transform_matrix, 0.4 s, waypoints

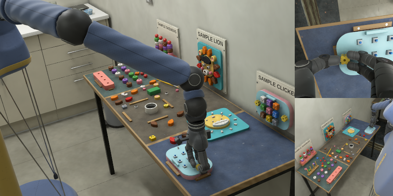R 260 -1113 834, -1 0 -100, 51 86 0, 14, tips 0 -20 158, 15 15 160, -15 18 161. Base. Camera -620 -1880 1735, 59 67 -45, 71 -70 -11
matrix: -0.862 0.507 -0.006 0.260 0.507 0.862 0.004 -1.113 0.007 0.000 -1.000 0.834; gripper: 0.014; thumb: 0.000 -0.020 0.158; index: 0.015 0.015 0.160; middle: -0.015 0.018 0.161
base: 0.000 0.000 0.000

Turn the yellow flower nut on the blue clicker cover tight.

matrix: -0.265 0.964 0.000 0.261 0.964 0.265 0.001 -1.114 0.001 0.000 -1.000 0.833; gripper: 0.000; thumb: 0.000 -0.014 0.154; index: 0.015 0.008 0.156; middle: -0.015 0.008 0.155
